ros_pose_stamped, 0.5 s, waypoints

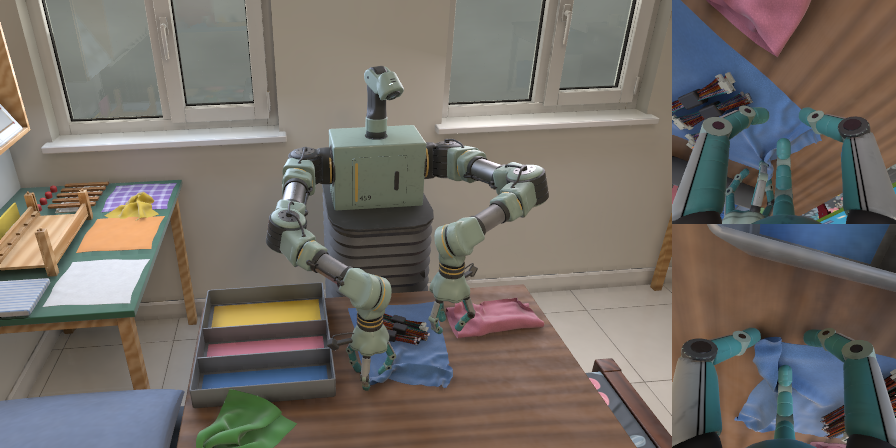R 613 -105 15, 0 0 -100, -95 31 0, 54, tips 0 -38 146, 29 17 146, -27 18 146. L 545 99 95, 0 0 -100, 40 92 0, 40, tips 0 28 147, 24 -14 147, -24 -14 146. Base. Camera 1643 -267 973, -88 8 -47, 10 100 -2
right_pose: {position: {x: 0.6131, y: -0.1046, z: 0.0146}, orientation: {x: 0.588, y: -0.809, z: 0.000, w: 0.001}}
right_gripper: {position: 0.0535}
right_thumb: {thumb_x: 0.0000, thumb_y: -0.0384, thumb_z: 0.1456}
right_index: {index_x: 0.0290, index_y: 0.0171, index_z: 0.1462}
right_middle: {middle_x: -0.0270, middle_y: 0.0176, middle_z: 0.1459}
left_pose: {position: {x: 0.5450, y: 0.0986, z: 0.0946}, orientation: {x: -0.202, y: -0.979, z: -0.001, w: 0.002}}
left_gripper: {position: 0.0398}
left_thumb: {thumb_x: 0.0000, thumb_y: 0.0280, thumb_z: 0.1469}
left_index: {index_x: 0.0243, index_y: -0.0140, index_z: 0.1467}
left_middle: {middle_x: -0.0238, middle_y: -0.0142, middle_z: 0.1463}
base: {forward: 0.0000, left: 0.0000, turn_left: 0.000}

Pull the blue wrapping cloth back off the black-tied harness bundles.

right_pose: {position: {x: 0.6223, y: -0.1069, z: 0.0149}, orientation: {x: 0.588, y: -0.809, z: 0.001, w: 0.001}}
right_gripper: {position: 0.0000}
right_thumb: {thumb_x: 0.0000, thumb_y: -0.0130, thumb_z: 0.1381}
right_index: {index_x: -0.0003, index_y: -0.0002, index_z: 0.1316}
right_middle: {middle_x: 0.0009, middle_y: -0.0010, middle_z: 0.1315}
left_pose: {position: {x: 0.5453, y: 0.0985, z: 0.0945}, orientation: {x: -0.202, y: -0.979, z: -0.001, w: 0.002}}
left_gripper: {position: 0.0397}
left_thumb: {thumb_x: 0.0000, thumb_y: 0.0279, thumb_z: 0.1469}
left_index: {index_x: 0.0242, index_y: -0.0138, index_z: 0.1468}
left_middle: {middle_x: -0.0237, middle_y: -0.0143, middle_z: 0.1464}
base: {forward: -0.0001, left: 0.0001, turn_left: 0.000}
